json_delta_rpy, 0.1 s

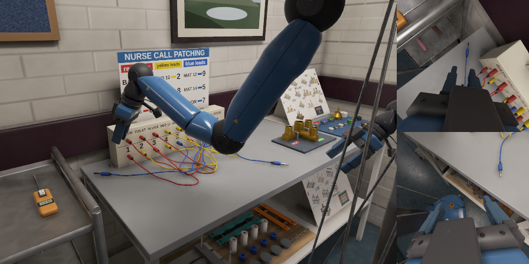R 284 34 882, -6 68 -73, 100 9 0, 94. L 236 739 940, 1 40 -91, 100 -1 0, 29. Base. Camera -560 358 1269, 93 14 -35, 15 -99 0

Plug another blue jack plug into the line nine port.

{"left": {"position": {"x": 5.7, "y": 16.3, "z": -15.3}, "rotation": {"roll": -0.2, "pitch": 0.0, "yaw": 0.9}}}
